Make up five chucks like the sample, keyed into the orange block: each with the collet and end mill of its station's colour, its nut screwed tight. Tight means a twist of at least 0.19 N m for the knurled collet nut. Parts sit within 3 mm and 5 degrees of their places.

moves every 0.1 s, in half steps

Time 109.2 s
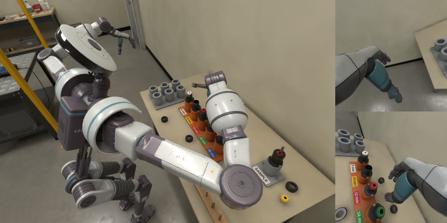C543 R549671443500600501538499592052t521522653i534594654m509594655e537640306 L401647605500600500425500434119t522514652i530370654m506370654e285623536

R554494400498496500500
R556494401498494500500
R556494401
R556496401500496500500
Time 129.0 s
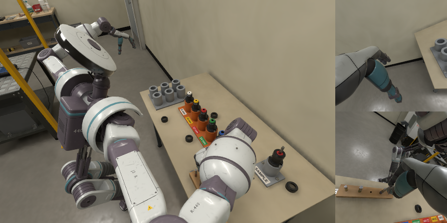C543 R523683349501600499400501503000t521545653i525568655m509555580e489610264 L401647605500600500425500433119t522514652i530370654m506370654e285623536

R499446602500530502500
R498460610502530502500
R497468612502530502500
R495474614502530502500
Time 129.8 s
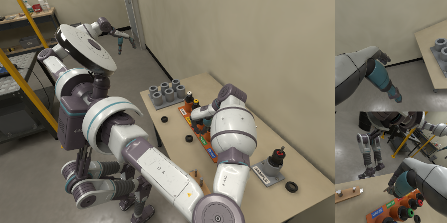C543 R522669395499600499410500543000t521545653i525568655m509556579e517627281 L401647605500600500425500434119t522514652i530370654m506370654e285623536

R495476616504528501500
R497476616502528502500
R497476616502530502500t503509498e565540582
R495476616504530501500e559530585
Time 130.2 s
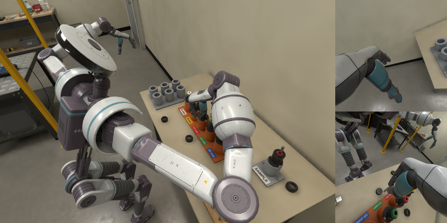C543 R521664419498600499421499561000t521545653i525568655m509556579e532637298 L401647605500600500425500434119t522514652i530370654m506370654e285623536

R495476616504528499500e555524586
R495476616504528499500
R495476616504528499500
R495478614502528500500
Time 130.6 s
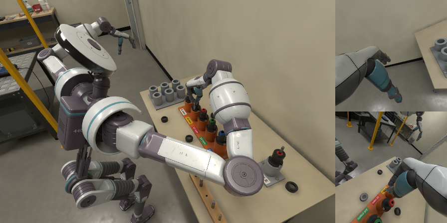C543 R520659443498600500434498575000t522545653i525568655m509556579e544642318 L401647605500600500425500434119t522514652i530370654m506370654e285623536

R495476616504530499500
R495474616504530499500e535498598
R495474616504528499500e531492598
R495476616504528499500e526490603
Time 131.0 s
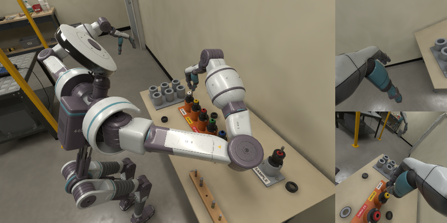C543 R520653467498600501451498587000t522545653i525568655m509556579e551642339 L401647605500600500425500434119t522514652i530370654m506370654e285623536

R495480616504530499500e521490600
R495484616504532499500
R495490614504532499500
R496506598504528499500
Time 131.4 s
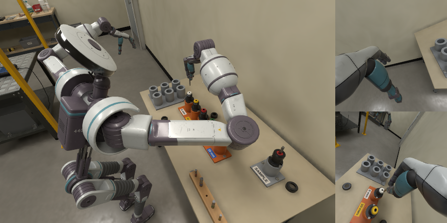C543 R519651490498600502471497596000t522545653i525568655m509556579e555640361 L401647605500600500425500433119t522514652i530370654m506370654e285623536

R497520576504524499500
R497522543504516497500
R499514516
R500506502502502500500
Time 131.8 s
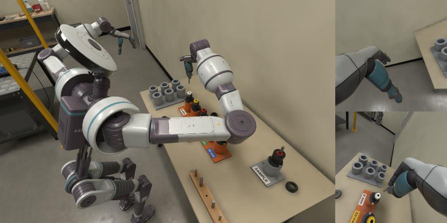C543 R519654498499600503480496598000t522545653i525568655m509556579e555641369 L401647605500600500425500434119t522514652i530370654m506370654e285623536

hold
hold
hold
hold
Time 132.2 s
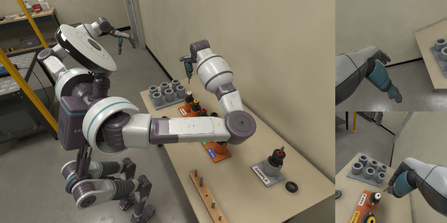C543 R519654498498600504480496598000t522545653i525568655m509556579e555642369 L401647605500600500425500434119t522514652i530370654m506370654e285623536

R498518500502500498500
R498538498e498512488
R500556498e497520484
R502558500e497524484
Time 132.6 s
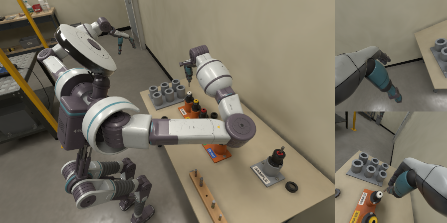C543 R518663498499600504480496598000t522545653i525568655m509556579e555644367 L401647605500600500425500434119t522514652i530370654m506370654e285623536

R500554500
R500542500
R500530500
R500520500
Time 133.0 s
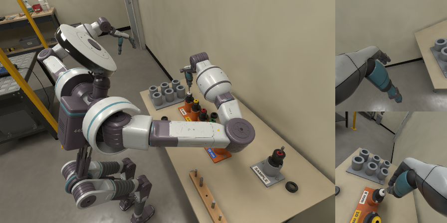C543 R519671498499600504480496598000t522545653i525568655m509556579e554649365 L401647605500600500425500434119t522514652i530370654m506370654e285623536

R500512500
R500512500
R500510500
R500508500
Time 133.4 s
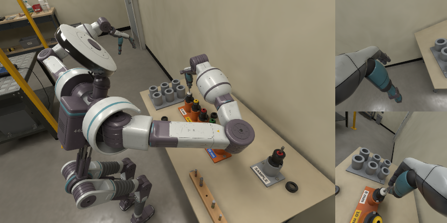C543 R519673498499600504480496598000t522545653i525568655m509556579e554650364 L401647605500600500425500434119t522514652i530370654m506370654e285623536

R500504500
hold
hold
R500512500
R500524500
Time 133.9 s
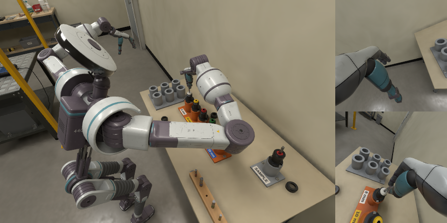C543 R519674498499600504480496598000t522545653i525568655m509556579e554651364 L401647605500600500425500434119t522514652i530370654m506370654e285623536

R500530500
R500528500
R500526500
R500520500
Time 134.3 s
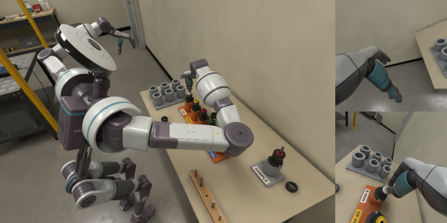C543 R519680498499600504480496598000t522545653i525568655m509556579e554654363 L401647605500600500425500434119t522514652i530370654m506370654e285623536

R500512500
R500508500
hold
hold
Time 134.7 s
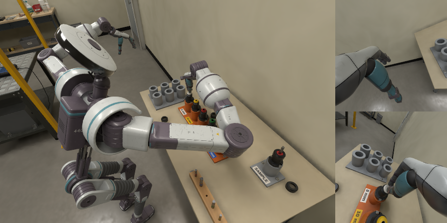C543 R519682498499600504480495598000t522545653i525568655m509556579e553655363 L401647605500600500425500434119t522514652i530370654m506370654e285623536

hold
Rt502505499i501495499
R500498500t500501500i500499500
R500496500t500499500i500500499
R500492500i500500499
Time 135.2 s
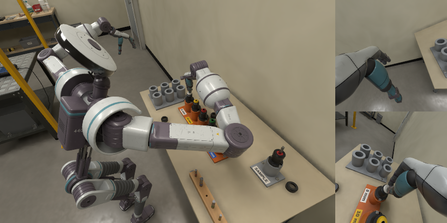C543 R519682498499600504480496598000t522544653i525569656m509556579e553654363 L401647605500600500425500434119t522514652i530370654m506370654e285623536

R500470500t500499500i500501500e504480501
R499446496t500499500i500502500e506468501
R501434471500492500500t500495500i499505500m500500501
R504444442500482500500t500492500i498510500m500499506
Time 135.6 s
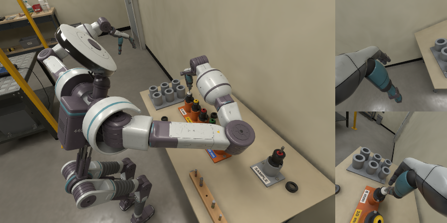C543 R519673496499600504478495597002t521541653i525571655m509556579e554649362 L401647606500600500425500433119t522514652i530370654m506370654e285623536

R508464414500478500500t500490500i498512500m500499505
R509490395498476500500t500489500i498512500m500499509
R510506389498476500500t500493500
R510512389498476500500t500497500m500500506e478490392
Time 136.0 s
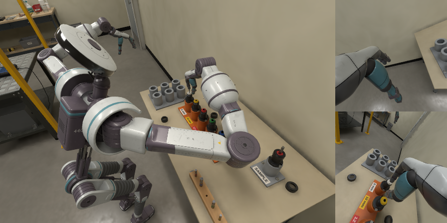C543 R520669476500600505462495592020t521529653i522585655m509554589e552648344 L401647605500600500425500434119t522514652i530370654m506370654e285623536

R510516389496476501500
R509516387496476501500t500501500m500500503
R509518387496476501500
R509520387496476501500
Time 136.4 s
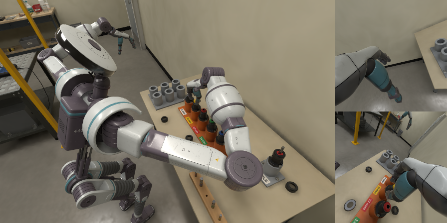C543 R522672453500600504447496585020t521530653i522587655m509554593e545645321 L401647605500600500425500434119t522514652i530370654m506370654e285623536

R510520389496476503500
R510518389496478501500
R510518389498478500500
R507518387498476500500
